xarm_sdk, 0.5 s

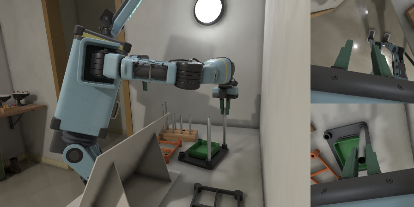R 598 -259 931, 1 1 -100, 59 -81 0, 15. L 327 310 1013, 1 1 -100, 0 -100 -1, 36. Base. Camera 28 -1061 1176, 25 95 -19, 96 -27 -6
right.set_servo_cartesian([598.3, -258.7, 930.6, -179.9, -0.6, 35.8])
right.set_gripper_position(113)
left.set_servo_cartesian([327.4, 310.5, 1012.8, -179.7, -0.4, 0.1])
left.set_gripper_position(279)
base.move(0.0, 0.0, 0.0)

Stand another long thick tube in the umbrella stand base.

right.set_servo_cartesian([599.3, -258.8, 932.6, -179.6, 0.1, 35.8])
right.set_gripper_position(0)
left.set_servo_cartesian([329.0, 310.2, 1012.8, -179.6, -0.3, 0.1])
base.move(-0.1, 0.1, 0.0)
